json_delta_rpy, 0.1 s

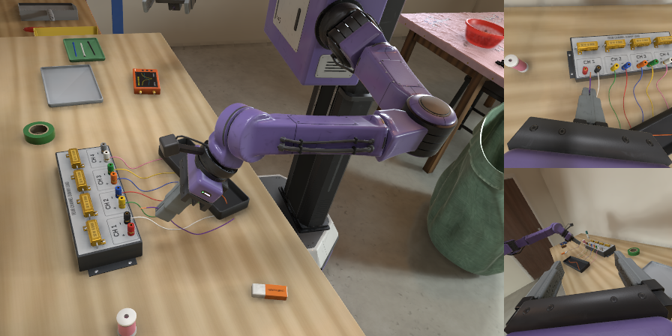R 445 -46 225, 32 94 -7, 93 -33 -15, 94. L 518 527 84, 54 -8 -84, -14 -99 0, 0. Camera 605 1040 630, -32 -71 -63, -95 28 16

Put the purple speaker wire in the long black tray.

{"left": {"position": {"x": -5.8, "y": -13.1, "z": 0.3}, "rotation": {"roll": 1.2, "pitch": -0.8, "yaw": -3.5}, "grip": 0.02}}
